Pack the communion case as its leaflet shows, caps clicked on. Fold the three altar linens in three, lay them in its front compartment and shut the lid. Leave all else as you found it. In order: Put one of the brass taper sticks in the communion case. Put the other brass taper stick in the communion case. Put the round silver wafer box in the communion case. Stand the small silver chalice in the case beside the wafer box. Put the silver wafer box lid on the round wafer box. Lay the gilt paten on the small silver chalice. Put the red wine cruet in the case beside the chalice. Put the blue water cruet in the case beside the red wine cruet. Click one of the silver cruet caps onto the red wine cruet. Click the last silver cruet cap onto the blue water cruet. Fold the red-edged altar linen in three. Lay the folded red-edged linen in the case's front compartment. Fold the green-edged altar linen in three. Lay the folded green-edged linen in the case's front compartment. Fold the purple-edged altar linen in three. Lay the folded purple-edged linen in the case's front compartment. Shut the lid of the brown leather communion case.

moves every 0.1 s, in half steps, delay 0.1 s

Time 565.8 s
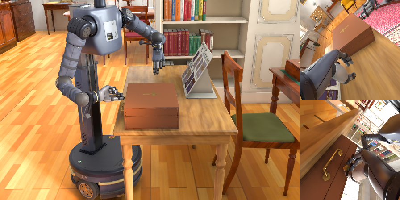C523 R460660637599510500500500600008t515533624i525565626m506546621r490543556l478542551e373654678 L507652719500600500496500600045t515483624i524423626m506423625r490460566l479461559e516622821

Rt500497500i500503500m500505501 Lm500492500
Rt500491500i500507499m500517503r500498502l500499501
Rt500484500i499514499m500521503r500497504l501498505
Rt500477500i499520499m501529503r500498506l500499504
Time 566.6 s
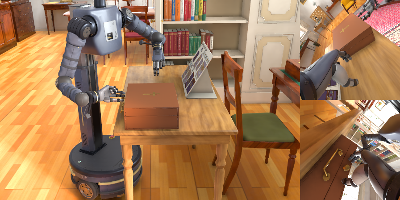C523 R460660637599510500500500600068t515505624i524589626m507587625r490540563l479538557e373654678 L508652719500600500496500600070t515496624i524411626m506411625r490460566l479461559e516622821

Rr500500502
Rr500500502l500500501
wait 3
R498500500
L500498500
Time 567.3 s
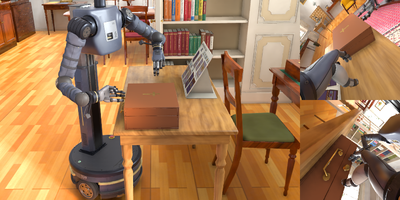C523 R460660637599510500500500600070t515504624i524589626m506589625r490540566l479539559e373654678 L508652719500600500496500600070t515496624i524411626m506411625r490460566l479461559e516622821

R498500500
R494498498 L500496500
R490498498
R482496500 L500496502
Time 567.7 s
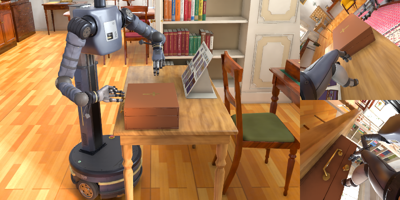C523 R459660637599510500500500600070t515504624i524589626m506589625r490540566l479539559e372654678 L508651719500600500496500600070t515496624i524411626m506411625r490460566l479461559e516622820

R472494500 L500494504
R468494500 L500494504
R468494500 L500494504
R472490498500500504500 L500494504
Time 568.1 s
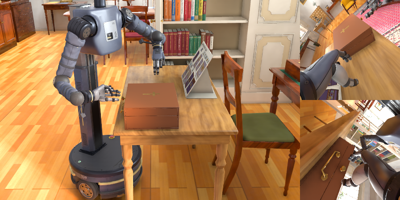C523 R452659637599510500500500600070t515504624i524589626m506589625r490540566l479539559e368652679 L508650720500600500496500600070t515496624i524411626m506411625r490460566l479461559e517621821

R474484498500500510500 L500494504
R476478496500500512500 L500492504
R476474494500498512500 L500492504
R476470494500498512500 L502492504
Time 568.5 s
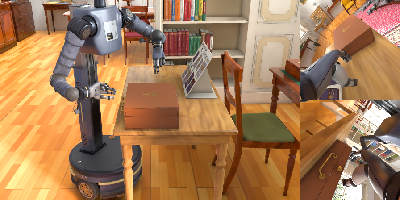C523 R447655636598518501499500600070t515504624i524589626m506589625r490540566l479539559e363650678 L508648721500600500496500600070t515496624i524411626m506411625r490460566l479461559e517620822

R478466494500500512500 L502492504
R478462492500500510500 L502490504
R480462492500500510500 L502492504
R484466492500500508500 L502494504
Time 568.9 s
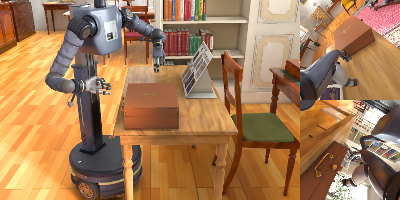C523 R442647635596527501499500600070t515504624i524589626m506589625r490540566l479539559e358646674 L508647722500600500496500600070t515496624i524411626m506411625r490460566l479461559e517619823

R488472494500500506500 L502494502
R492480496500500504500 L502496502
R496486498500500502500
R498492498 L500498500
